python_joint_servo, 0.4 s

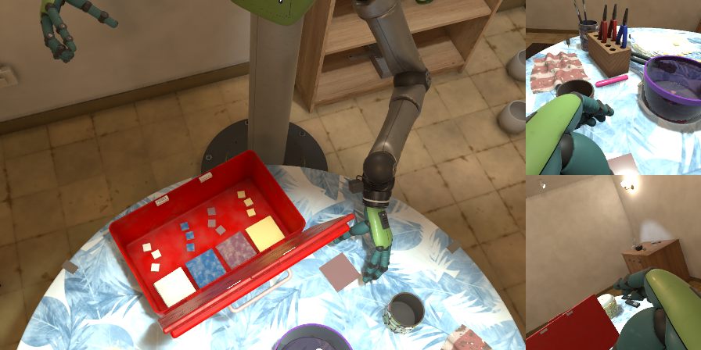R joints 46 38 -13 117 -106 58 -120, 540 -115 528, 10 93 -37, 96 1 30, 96, tips 15 -12 123, 21 106 124, 4 106 125, -13 107 122, -28 104 102. L joints -10 32 17 107 14 -56 78, 507 497 109, 57 -25 -78, -41 -91 -1, 96, tips 15 10 124, 21 -103 125, 4 -104 125, -13 -104 122, -28 -103 103. Camera 1008 498 1310, -43 -21 -88, -51 86 4
right.servo_j([0.804, 0.668, -0.233, 2.040, -1.851, 1.015, -2.092])
right.gripper.move(0.096)
right.move_thumb(0.015, -0.012, 0.123)
right.move_index(0.021, 0.106, 0.124)
right.move_middle(0.004, 0.106, 0.125)
right.move_ring(-0.013, 0.107, 0.122)
right.move_little(-0.028, 0.104, 0.102)
left.servo_j([-0.168, 0.562, 0.298, 1.870, 0.244, -0.975, 1.360])
left.gripper.move(0.096)
left.move_thumb(0.015, 0.010, 0.124)
left.move_index(0.021, -0.103, 0.125)
left.move_middle(0.004, -0.104, 0.125)
left.move_ring(-0.013, -0.104, 0.122)
left.move_little(-0.028, -0.103, 0.103)

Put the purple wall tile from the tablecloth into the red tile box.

left.servo_j([-0.151, 0.506, 0.242, 1.734, 0.170, -0.835, 1.370])
left.move_index(0.021, -0.102, 0.126)
left.move_middle(0.004, -0.103, 0.125)
left.move_little(-0.028, -0.102, 0.104)
